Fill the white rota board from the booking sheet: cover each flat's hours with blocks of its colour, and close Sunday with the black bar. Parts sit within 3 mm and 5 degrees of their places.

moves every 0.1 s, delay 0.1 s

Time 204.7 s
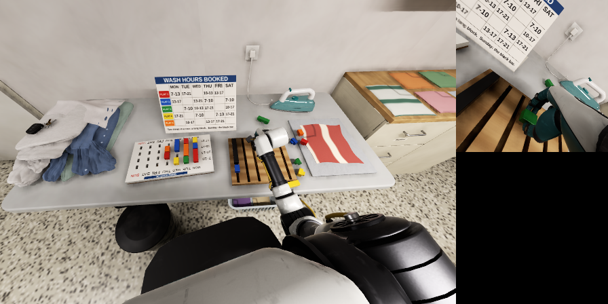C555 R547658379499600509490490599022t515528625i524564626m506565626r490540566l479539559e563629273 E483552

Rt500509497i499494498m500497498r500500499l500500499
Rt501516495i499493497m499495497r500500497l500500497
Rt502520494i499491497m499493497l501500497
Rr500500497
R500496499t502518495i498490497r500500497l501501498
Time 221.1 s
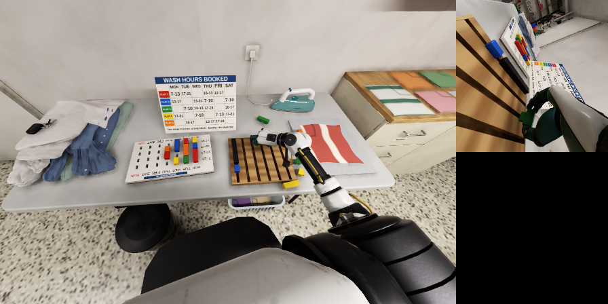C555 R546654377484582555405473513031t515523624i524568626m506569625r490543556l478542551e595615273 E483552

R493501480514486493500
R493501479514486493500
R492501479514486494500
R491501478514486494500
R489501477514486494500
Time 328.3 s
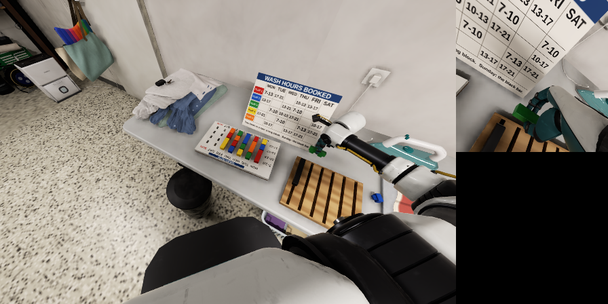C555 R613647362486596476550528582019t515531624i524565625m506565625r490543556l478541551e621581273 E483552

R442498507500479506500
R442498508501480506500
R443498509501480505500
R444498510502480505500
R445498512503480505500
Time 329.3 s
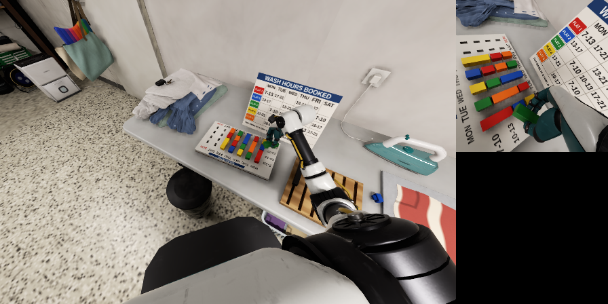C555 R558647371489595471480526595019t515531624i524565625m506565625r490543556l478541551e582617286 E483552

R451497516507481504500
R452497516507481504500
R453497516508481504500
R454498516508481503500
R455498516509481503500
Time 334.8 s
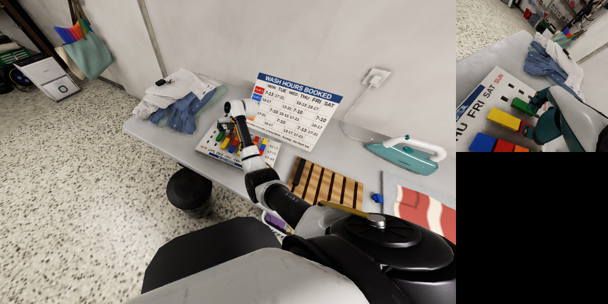C555 R507649390505600505417501556029t515524625i524569625m507569625r490541561l479539556e536616299 E483552

R539500477505519495500l500500502
R539501477505519494500r500500502
R538500477505519494500
R538501477504519494500
R539501477504519493500r499501501
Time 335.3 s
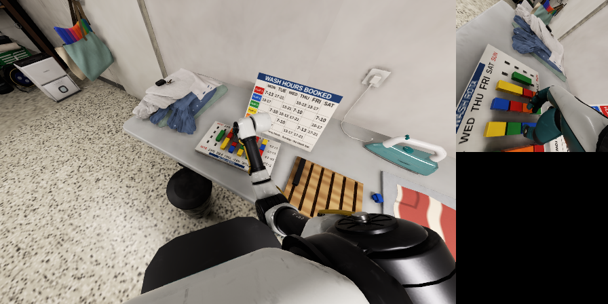C555 R524650380514598510437501578030t515524625i524570625m507570625r491539565l478539559e544627282 E483552

R539501478503519493500
R538500478503519493500
R538500478502519493500
R539501477502519492500
R539501478502519492500
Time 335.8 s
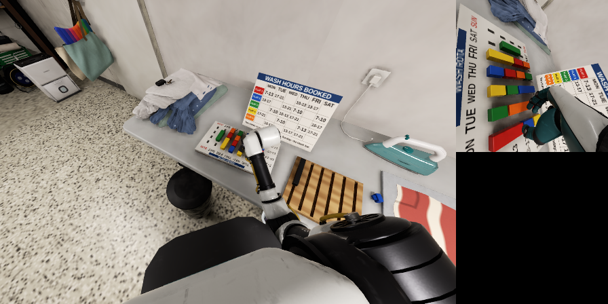C555 R546651369529595509469501595031t515524625i524570625m507570625r490540566l478539559e552632269 E483552

R539501478501519492500
R538500479501519492500
R538501479500519492500
R539501479500519492500
R539501479499519492500
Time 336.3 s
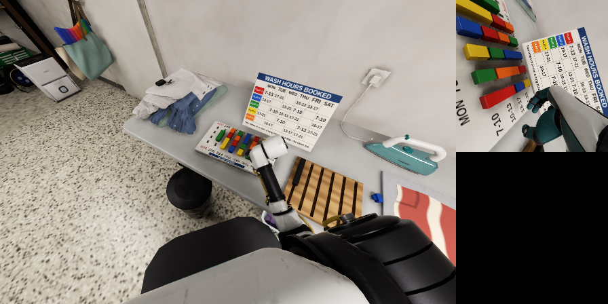C555 R566651358542591499501500600031t515524625i524570625m507570625r490540566l478539559e561632261 E483552

R539501479499519492500
R539500480498519492500
R538500480497518493500
R531500484498515494500
R523500487498512495500
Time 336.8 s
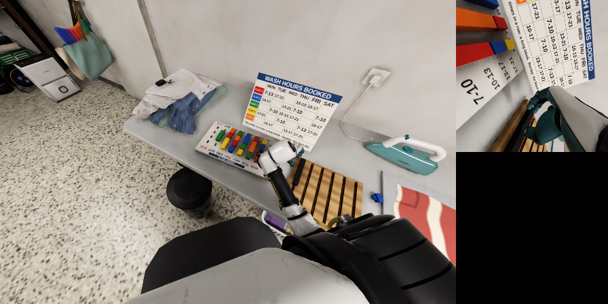C555 R587652348550585482533500594031t515524625i524570625m507570625r490540566l478539559e573630259 E483552

R513500492
hold
hold
hold
hold
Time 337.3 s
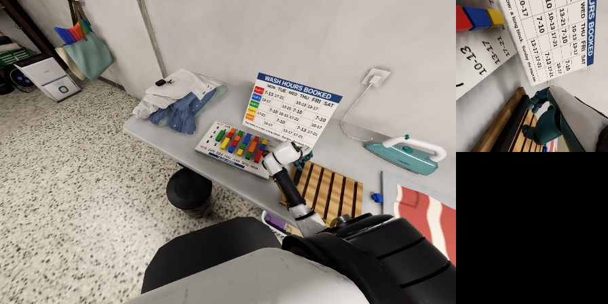C555 R593653344552582476543500590031t515524625i524570625m507570625r490540566l478539559e577628258 E483552

hold
R498499501
hold
hold
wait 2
B500500493
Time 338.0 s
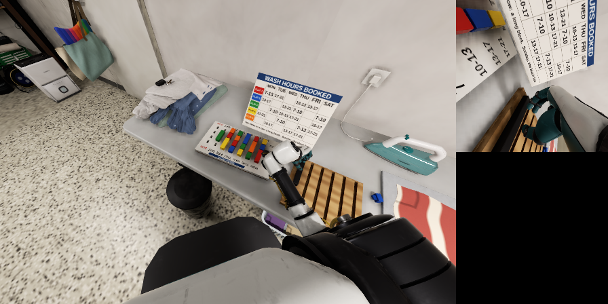C555 R593653345552582476543500591031t515524625i524570625m507570625r490540566l478539559e577629259 E483552

B500500481
B500500468
B500500455
B500500443
B500500435
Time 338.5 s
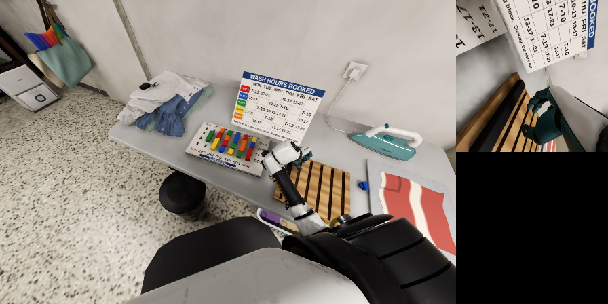C555 R593653344552582475543500590031t515524625i524570625m507570625r490540566l478539559e577629258 E483552

B500500429
B500500425
B500500423
B500500425
B500500429
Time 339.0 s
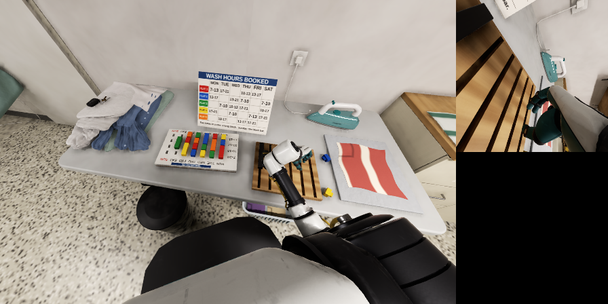C555 R593653344552582476543500591031t515524625i524570625m507570625r490540566l478539559e576628261 E483552

B500500436
B500500445
B500500455
B500500468
B500500482
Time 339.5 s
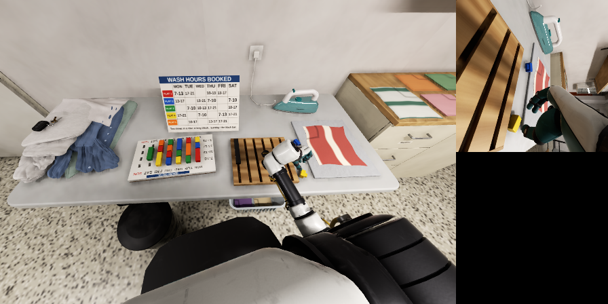C555 R593653345552582476543500591031t515524625i524570625m507570625r490540566l478539559e576628260 E483552

hold
hold
hold
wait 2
Rt500495500i500504500m499504500
hold
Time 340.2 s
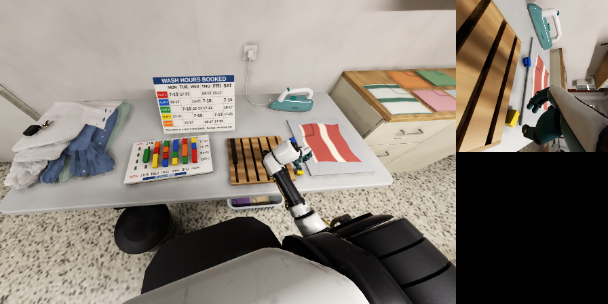C555 R593653345552582476543500591031t515524625i524570625m507570625r490540566l478539559e577629259 E483552

Rt500496500
hold
R500503499
R501513498500501500500
R502521497
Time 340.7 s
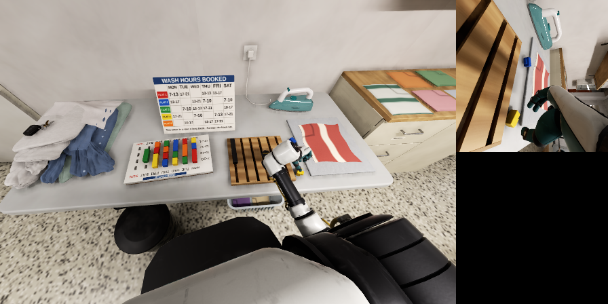C555 R593653345552582476543500591039t515520625i524574625m506574625r490540566l478539559e577629258 E483552

R504524497
R504521497
R504518497
R502511498
R501505499
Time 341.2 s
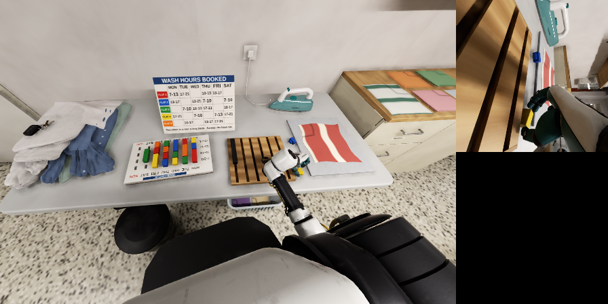C555 R595665343552582475543500590039t515520625i524574625m506574625r490540566l478539559e576629255 E483552

R499500500
hold
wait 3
R500498499
hold
hold
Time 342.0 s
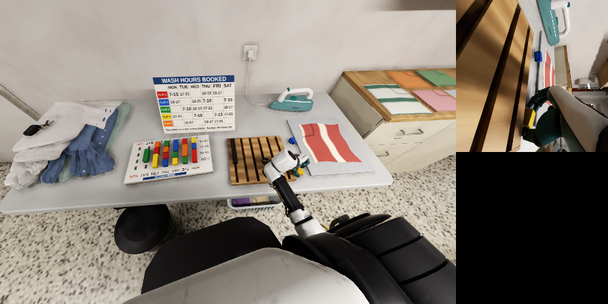C555 R595666343552582475543500590039t515520625i524574625m506574625r490540566l478539559e576629255 E483552

hold
Rt500507500i500496500m500495500
hold
Ri500496500m500495500
Ri499500500m500499499
Rt501510497i499497499m500496498r500500498l501500499
Rt501517496i499494499m500493498r500500497l501500497
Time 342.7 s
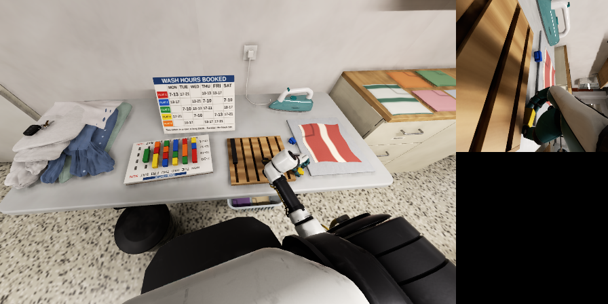C555 R595666343552582475543500590033t515523625i524571625m506571625r490540566l478539559e576629255 E483552

Rt501518495i499492498m500491497
Ri499491498r500500497l501500497
Rr500500497
Rl501501498
Rr500500497l500500498
R499497500
R499487500r500501497l500500498
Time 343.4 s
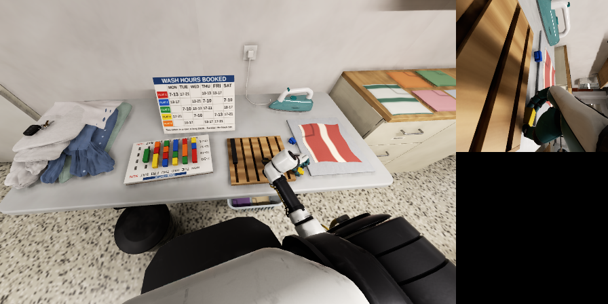C555 R595666343552582475543500590031t515525624i524571625m506571625r490540561l479540554e576629255 E483552

R498475500501500500500
R491468500503498505500
R482468499505496511500r500501498l500501499
R475475498506494515500
R472483498507494517500
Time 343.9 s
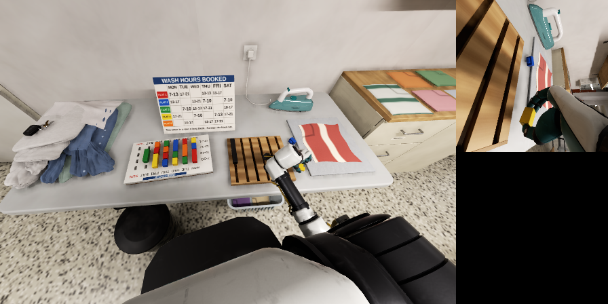C555 R592655343546586479541500591031t515525624i524571625m506571625r490541558l479540552e580627255 E483552

R472490498507494518500r500502499l500501499
R472494499507494518500
R473496499506493518500
R472497499506493519500
R472497499506493519500
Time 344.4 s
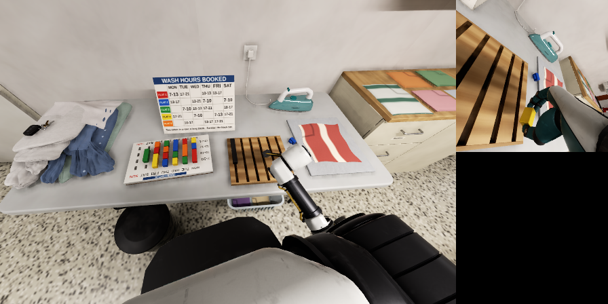C555 R579651343523597493532500595031t515525624i524571625m506571625r490543556l478542551e589624250 E483552

R472498499505494519500
R473499500505494519500
R472499500504493519500
R472499500504493519500
R472499500503494520500
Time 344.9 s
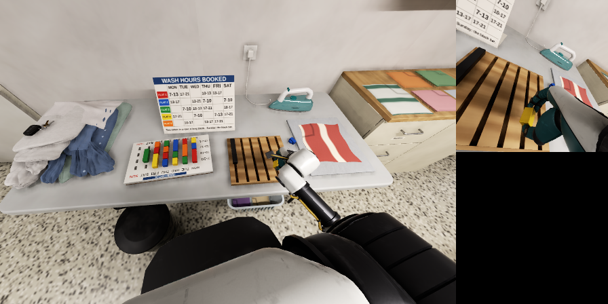C555 R563651343489599502520500598031t515525624i524571625m506571625r490543556l478542551e600616246 E483552

R473499501503494520500
R472500501503493520500
R472500501503493519500
R472500501502493519500
R472500501501494519500
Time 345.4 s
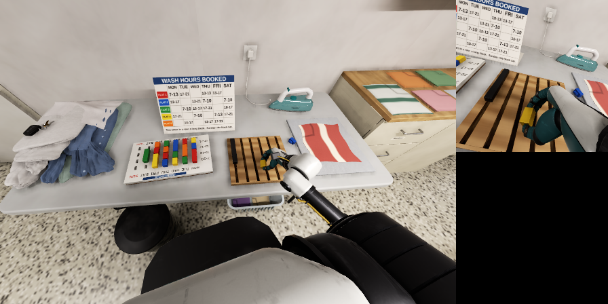C555 R548651343456590504508500600031t515525624i524571625m506571625r490543556l478542551e605611245 E483552

R472501502501494520500
R473502502500494519500
R474502502500493519500
R476502502500494516500
R479504501500495514500
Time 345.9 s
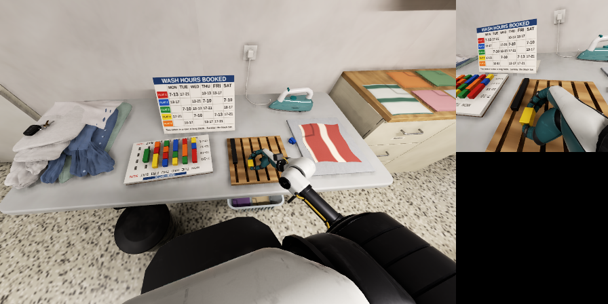C555 R535651343432573499498501600031t515525624i524571625m506571625r490543556l478542551e602615246 E483552

R484507501500497511500
R488510500500497508500
R492512500500498505500
R496512500
R499508500
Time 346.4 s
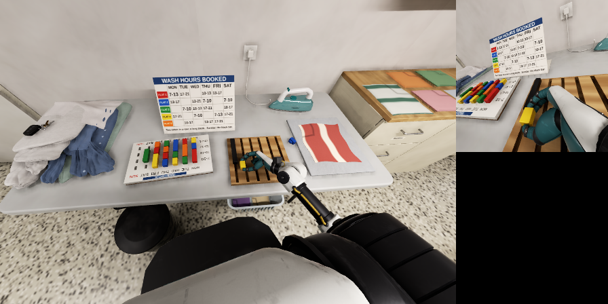C555 R526655343419558493491500600031t515525624i524571625m506571625r490543556l478542551e596619247 E483552

hold
hold
hold
R499500500
R498502499
R499504499
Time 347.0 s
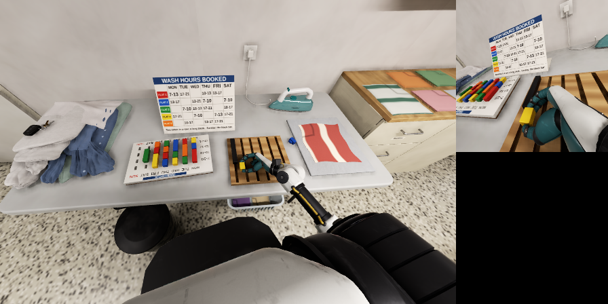C555 R526657343418557493491500600031t515525624i524571625m506571625r490543556l478542551e595620247 E483552

R499505499501501499500
R499504499
R499502499
R499501500
R499501500
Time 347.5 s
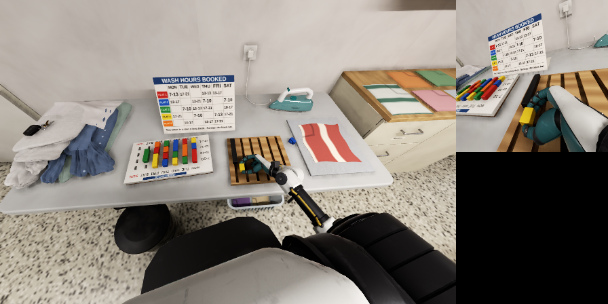C555 R526660343419558494492499600031t515525624i524571625m506571625r490543556l478542551e593621246 E483552

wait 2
Rt500508498i500496499m500495499
Rt499500500i500499500m500499500
Rt500498500i500502500m500502500
Rt500496500i500504500m500504500
Rt500496500i500505500m500505500
Rt500496500i500503500m500503500
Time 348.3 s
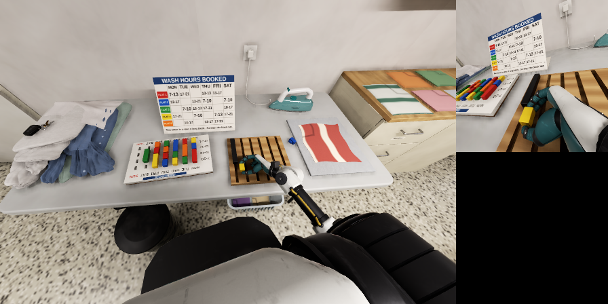C555 R526660343419558494492499600037t515521624i524574625m506574625r490543556l478542551e593621246 E483552

Rt500497500i500501500r500499502l500499501
Rr500498506l501498505
R502493500r500498505l501499504
R506482500r500497504l500499503
R508475501500496498500r500498503l501498503
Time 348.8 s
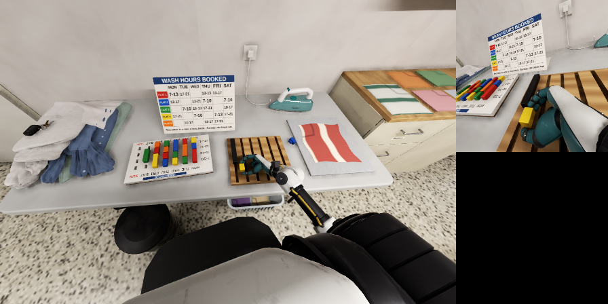C555 R527659343419558494492499600043t515518624i524576625m506576625r490541561l479540555e594621246 E483552

R506475501501490495500r500499503
R503480502501486492500
R500485502502484490500l500500501
R498489502502483490500r500501501
R496492502503483490500r500501501l500501501
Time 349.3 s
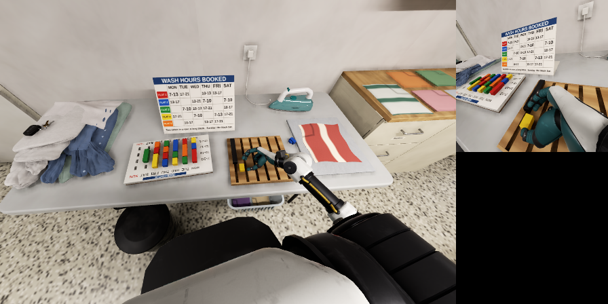C555 R530650343428567480473499596043t515518624i524576625m506576625r490539564l479538558e604612254 E483552

R496493501504483490500r500501501
R496494501504483491500r500500501l500501501
R496494501505483491500
R495495501505483491500
R495496500506483491500
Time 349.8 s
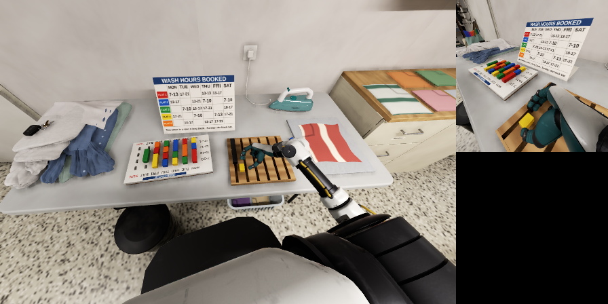C555 R529648343448579467446499584043t515518624i524576625m506576625r491540566l479539559e600614264 E483552

R495496500506483491500
R495496499507483492500
R495496499507483493500
R495497499508483493500
R495497499508483493500
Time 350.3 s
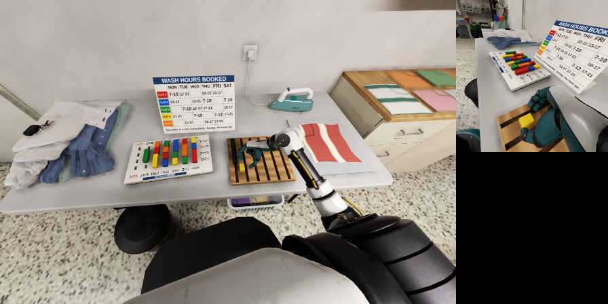C555 R528647343469588465424499565043t515518624i524576625m506576625r491540566l479539559e591619271 E483552

R495497499509483494500
R495497499509483494500
R495498498509484495500
R495498498509483496500
R495498498510483496500
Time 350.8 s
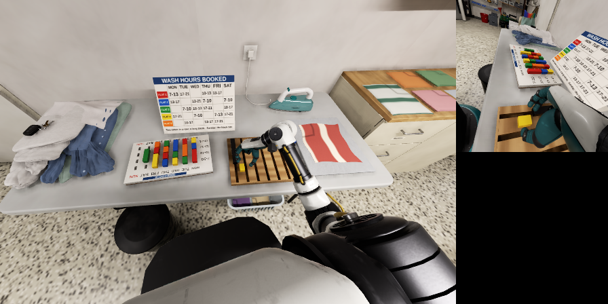C555 R527647343487595473409499541043t515518624i524576625m506576625r491540566l479539559e581623276 E483552

R495497498510483496500
R495498497510484497500
R496498497510483498500
R496499498510483498500
R496499498510483498500
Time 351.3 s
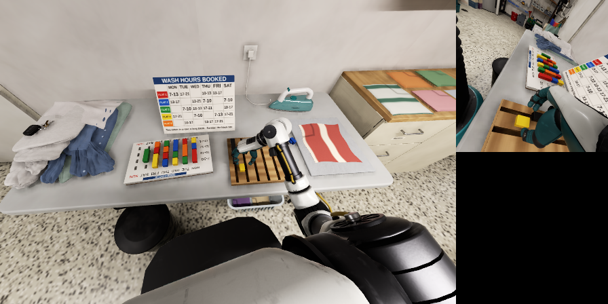C555 R525647343497599488401499512043t515518624i524576625m506576625r491540566l479539559e573625277 E483552

R496499497509485499500
R497499497507488500500
R498499498505492500500
hold
hold
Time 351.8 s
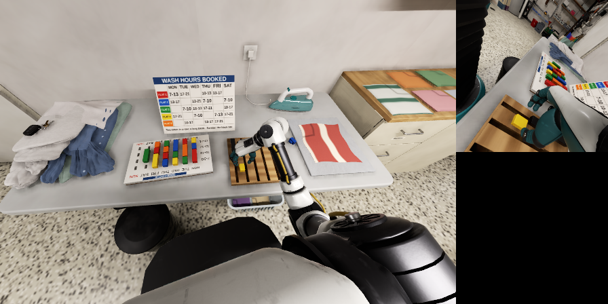C555 R524647343500600500400500491043t515518624i524576625m506576625r491540566l479539559e569626277 E483552

hold
R500507499t500504500i500496500m500496500
R501516499500501500500
R501522499t500502500i499500500m500499500
R500520500t500508499i499498500m500497499r500501499l500500499
R499516499t500503500i500499500m500498500r499500500l501500500
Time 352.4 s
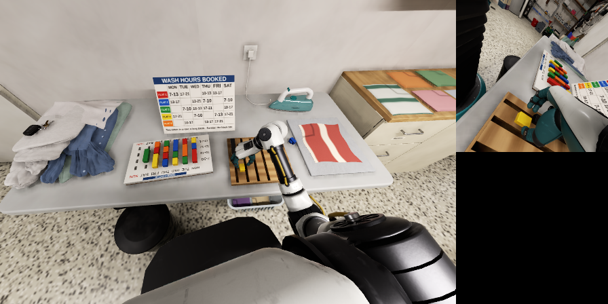C555 R525651343500600500400500492037t515521624i524573625m506573625r491540566l479539559e568627275 E483552

R499512499t500508498i500495499m500495499r500501498l500500499
R499506499t500497500i501499500m500500501r500500501l500500501
Rr500500501
R500499499t500495501
Rm500501500
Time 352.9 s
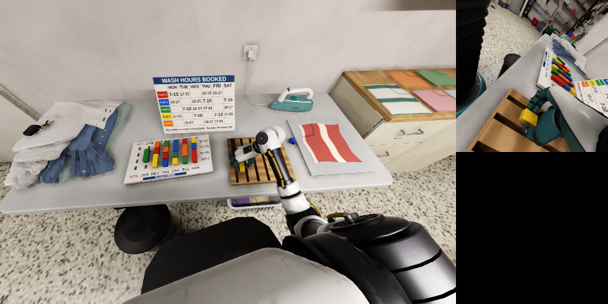C555 R525658343500600500400500492029t515526623i524570625m506570625r490540565l479539559e567628274 E483552

hold
hold
Rt500505500i500496500m500495500
hold
Ri500496500m500495500
Rt500504500i500496500m500495500
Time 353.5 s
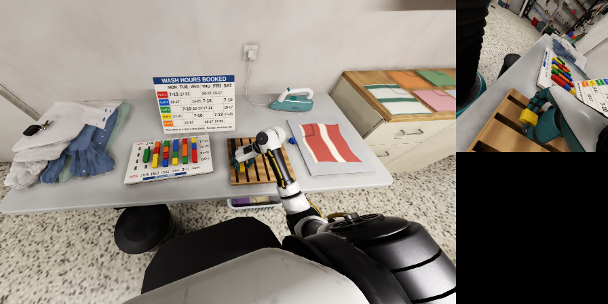C555 R525658343500600500400500492026t515526624i524567625m506567625r490540566l479539560e567628273 E483552

Ri500496500m500495500
Rt500504500i500496500m500495500
Rt500501500i499500500m500499499
Rt500507498i499498499m500497498r500500499l500500499
Rt501514496i499495498m500494497r500500497l501500497
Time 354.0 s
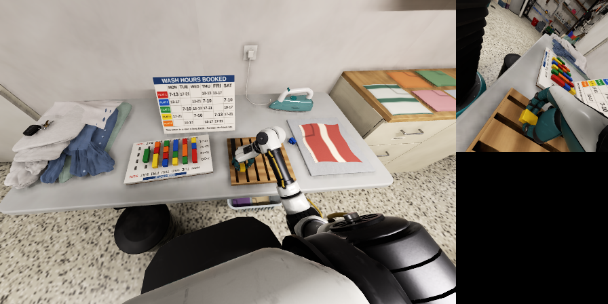C555 R525658343500600500400500492022t515527625i524565625m506564626r490540566l479539560e567628274 E483552

Rt501518495i499493498m499492497
Rt501516495i499493498r500500497
Ri499492498m499491497r500500497l501500497
R499493499
R499482499r500500497
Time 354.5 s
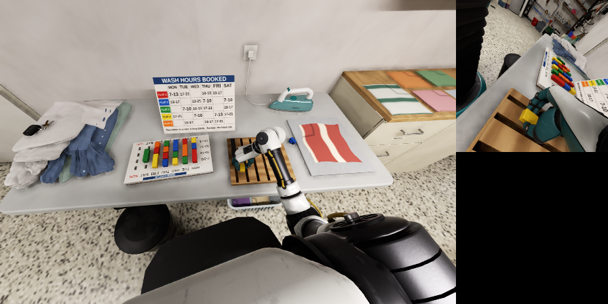C555 R525658343500600500400500492019t515530624i524564625m506563625r490540562l479539556e567628273 E483552

R498473507500502500500r500500497l500500498
R496469520499507501500
R494474535498512503500
R492485545498515504500r500501498l500501498
R491494551498517505500
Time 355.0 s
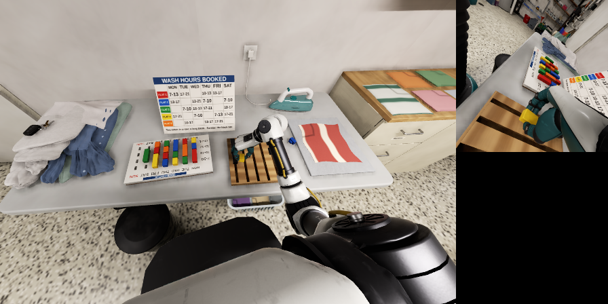C555 R523647352497600498400497503019t515529624i524564625m506563625r490540559l479539553e567625281 E483552

R490500552498517504500
R491501553499517504500r499501499l500501499
R491502552500517505500
R491502551500518505500
R491502550500518505500r500502499l500501500
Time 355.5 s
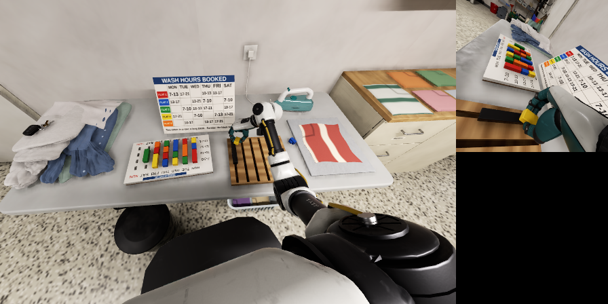C555 R518647378488599497406490531019t515529624i524564625m506563625r490541556l478541551e558618296 E483552

R492502545501516504500
R494501535501512503500
R496500521501508501500
R497499509
hold
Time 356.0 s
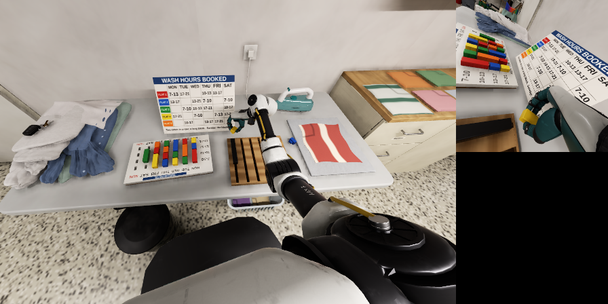C555 R515649395483598499415486550019t515529624i524564625m506563625r490543556l478542551e551610307 E483552

hold
R500498499
hold
B501500506
B502499517
B504498530
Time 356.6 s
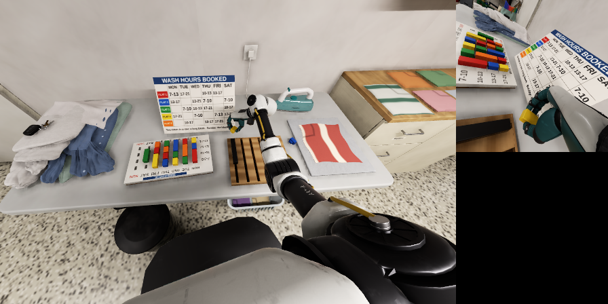C555 R515648396483599500415485551019t515529624i524564625m506563625r490543556l478542551e550610307 E483552

B505497541
Rt500516496 B507496552
B508495561
B509495569
B509495575
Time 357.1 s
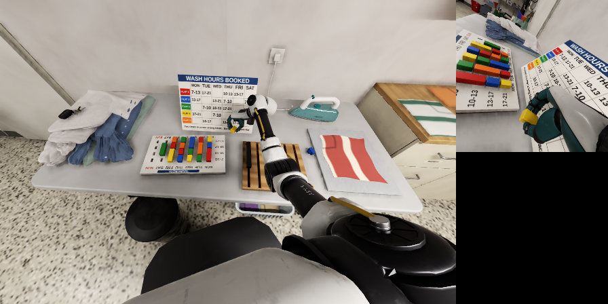C555 R515649396483599500415485551019t515529624i524564625m506563625r490543556l478542551e548610309 E483552

B510495578
B510495578
B510495578
B509495576
B509495570
